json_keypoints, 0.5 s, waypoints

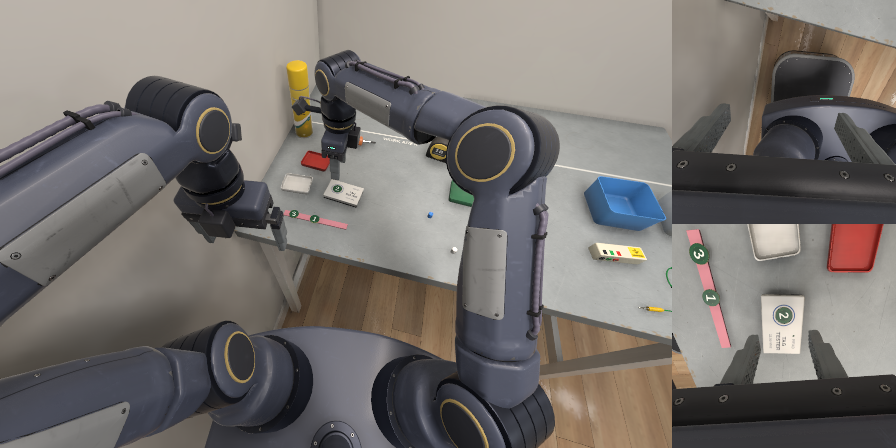R 528 63 902, 0 0 -100, 99 -14 0, 50. L 249 183 1001, 0 0 -100, 0 -100 0, 110. Camera 42 9 1391, 54 7 -84, 12 -99 0
{"right": {"points": [527.7, 62.7, 1022.2, 493.3, 67.5, 902.1, 562.8, 57.6, 902.3]}, "left": {"points": [249.0, 183.4, 1120.9, 248.8, 118.4, 1000.9, 248.7, 248.4, 1000.9]}}

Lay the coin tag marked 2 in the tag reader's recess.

{"right": {"points": [527.9, 62.9, 1047.0, 493.2, 67.4, 926.9, 562.8, 57.5, 927.0]}, "left": {"points": [249.1, 183.3, 1120.8, 249.0, 118.4, 1000.8, 248.9, 248.4, 1000.9]}}
